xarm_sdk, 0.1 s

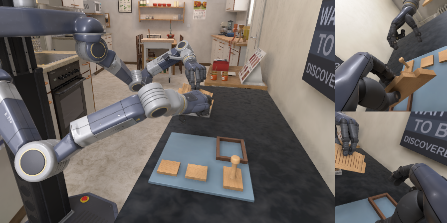R 561 147 195, -4 60 -80, 56 68 48, 78, tips 15 0 125, 24 93 126, 7 93 126, -10 40 66, -21 40 59. L 496 342 217, 29 -32 -90, -53 73 -43, 7, tips 15 -33 125, 24 -54 126, 7 -56 125, -10 -42 56, -22 -42 51. Camera 751 -496 477, -38 84 -39, 91 42 2
right.set_servo_cartesian([561.2, 146.8, 195.4, 148.7, -21.3, 153.1])
right.set_gripper_position(695)
right.move_thumb(15.4, -0.2, 124.6)
right.move_index(24.0, 93.3, 125.6)
right.move_middle(6.7, 93.2, 125.5)
right.move_ring(-9.8, 40.4, 65.8)
right.move_little(-21.2, 39.6, 59.0)
left.set_servo_cartesian([496.0, 341.9, 216.6, -154.7, 2.6, -142.9])
left.set_gripper_position(66)
left.move_thumb(15.0, -32.5, 124.6)
left.move_index(23.8, -54.2, 125.7)
left.move_middle(6.8, -55.8, 124.9)
left.move_ring(-10.5, -42.4, 55.9)
left.move_little(-22.0, -41.8, 51.0)

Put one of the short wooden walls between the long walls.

right.set_servo_cartesian([553.2, 138.1, 181.9, 153.8, -20.6, 146.3])
right.move_thumb(15.4, 0.0, 124.6)
right.move_middle(6.7, 93.0, 125.5)
right.move_ring(-9.9, 40.1, 65.8)
right.move_little(-21.6, 38.8, 59.4)
left.set_servo_cartesian([484.3, 379.3, 209.2, -159.4, 4.2, -135.2])
left.set_gripper_position(0)
left.move_thumb(17.4, -45.4, 120.7)
left.move_index(22.1, -46.7, 122.9)
left.move_middle(6.3, -51.0, 122.6)
left.move_ring(-10.7, -42.6, 55.7)
left.move_little(-21.6, -41.8, 50.9)
